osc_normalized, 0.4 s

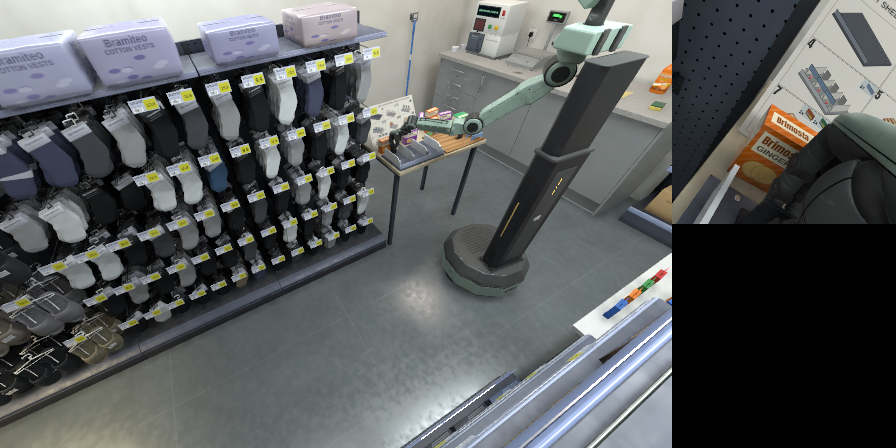R 649 480 871, 4 2 -100, 100 8 4, 2, tips 20 44 148, 31 64 151, 9 66 149, -14 52 67. Base. Camera -870 1412 1900, 67 -20 -71, -35 -93 -6

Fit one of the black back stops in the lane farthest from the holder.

[0.001, 0.001, 0.058, 0.000, 0.000, 0.000, 0.69, 0.000, -0.047, -0.001, 0.002, 0.067, -0.004, -0.002, 0.056, 0.001, 0.000, -0.021, 0.048, 0.000, 0.000, 0.000]
